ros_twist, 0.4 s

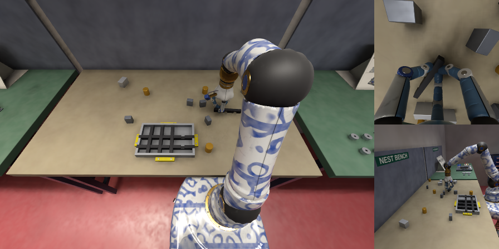R 487 -17 882, -1 -1 -100, 100 -6 -1, 8, tips 0 -16 147, 6 8 143, -5 8 143. Base. Head 0 55. Camera 12 151 1416, 57 0 -82, 0 -100 0

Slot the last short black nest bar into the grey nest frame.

twist: {linear: {x: -0.042, y: 0.056, z: 0.110}, angular: {x: 0.00, y: 0.01, z: -0.45}}
gripper: {position: 0.000}
thumb: {thumb_x: 0.000, thumb_y: -0.004, thumb_z: 0.003}
index: {index_x: -0.012, index_y: 0.012, index_z: -0.005}
middle: {middle_x: 0.012, middle_y: 0.009, middle_z: -0.007}
cmd_vel: {linear: {x: 0.000, y: 0.000}, angular: {z: 0.000}}
head: {pan: 0.00, tilt: 0.00}
